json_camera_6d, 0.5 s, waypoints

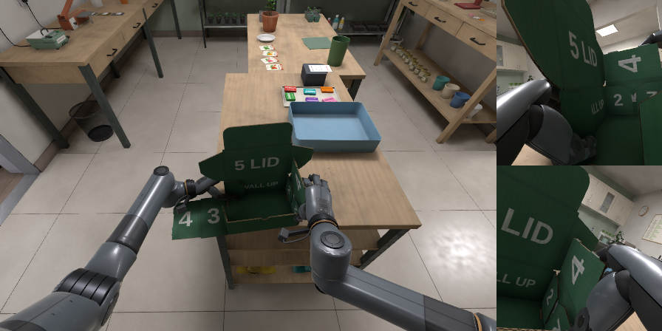R 154 95 655, -10 15 98, 27 -95 17, 96, tips 17 -9 122, 28 99 125, 6 107 125, -18 107 121. L -41 87 772, 81 44 40, -50 86 7, 32, tips 23 -30 122, 26 -79 125, 6 -78 125, -15 -73 121. Base. Head 0 49. Camera 1439, 0 -66 -75
{"right": {"position": [0.154, 0.095, 0.655], "rotation": [-0.957, -0.285, -0.055, 0.273, -0.947, 0.168], "gripper": 0.096, "thumb": [0.017, -0.009, 0.122], "index": [0.028, 0.099, 0.125], "middle": [0.006, 0.107, 0.125], "ring": [-0.018, 0.107, 0.121]}, "left": {"position": [-0.041, 0.087, 0.772], "rotation": [0.312, 0.252, -0.916, -0.500, 0.863, 0.067], "gripper": 0.032, "thumb": [0.023, -0.030, 0.122], "index": [0.026, -0.079, 0.125], "middle": [0.006, -0.078, 0.125], "ring": [-0.015, -0.073, 0.121]}, "base": [0.000, 0.000, 0.000], "head": [0.000, 0.850]}

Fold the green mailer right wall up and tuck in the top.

{"right": {"position": [0.154, 0.095, 0.656], "rotation": [-0.957, -0.286, -0.054, 0.274, -0.947, 0.169], "gripper": 0.094, "thumb": [0.019, -0.009, 0.122], "index": [0.028, 0.096, 0.125], "middle": [0.006, 0.107, 0.125], "ring": [-0.018, 0.107, 0.121]}, "left": {"position": [-0.039, 0.099, 0.783], "rotation": [0.312, 0.253, -0.916, -0.504, 0.861, 0.066], "gripper": 0.042, "thumb": [0.017, -0.016, 0.124], "index": [0.026, -0.074, 0.125], "middle": [0.006, -0.076, 0.125], "ring": [-0.014, -0.071, 0.121]}, "base": [0.000, 0.000, 0.000], "head": [0.001, 0.850]}
